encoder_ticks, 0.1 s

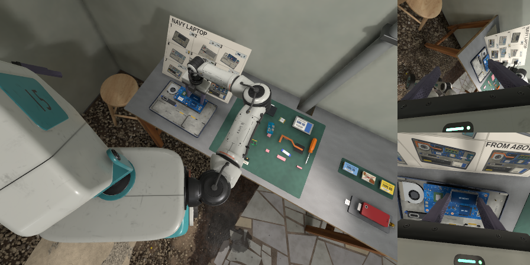R joints 94 33 -113 82 -83 70 79, 528 -203 37, 0 1 -100, -53 -85 -1, 72. L joints 35 86 -20 98 122 -80 47, 445 368 262, 29 -60 -74, 47 -59 66, 128. Torso joints 385. Base. Camera 22 -188 940, 32 -3 -95, -2 -100 3
3116,2428,762,2978,1101,2839,2943,72,2444,3027,1825,3158,3441,1134,2578,128,385,0,0,2048

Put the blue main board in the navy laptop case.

3115,2429,762,2979,1100,2838,2946,63,2443,3027,1825,3158,3442,1135,2577,128,385,0,0,2048
